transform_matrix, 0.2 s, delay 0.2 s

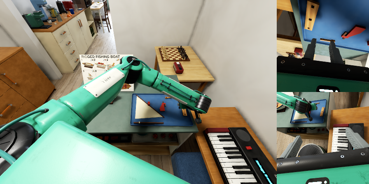R 382 -439 436, 52 55 -66, 60 -78 -18, 110. L 621 -79 99, 51 25 -82, -43 90 0, 33. Base. Head 23 48. Camera 127 27 685, 61 26 -74, 39 -92 0
right matrix: 0.610 0.598 0.519 0.382 0.301 -0.781 0.547 -0.439 0.733 -0.177 -0.657 0.436; gripper: 0.110
left matrix: -0.741 -0.432 0.514 0.621 -0.356 0.902 0.245 -0.079 -0.570 -0.002 -0.822 0.099; gripper: 0.033
base: 0.000 0.000 0.000
head: 0.401 0.837

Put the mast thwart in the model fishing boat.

right matrix: 0.609 0.599 0.520 0.382 0.302 -0.781 0.547 -0.439 0.733 -0.176 -0.657 0.436
left matrix: -0.777 -0.285 0.562 0.623 -0.233 0.959 0.163 -0.121 -0.585 -0.004 -0.811 0.064
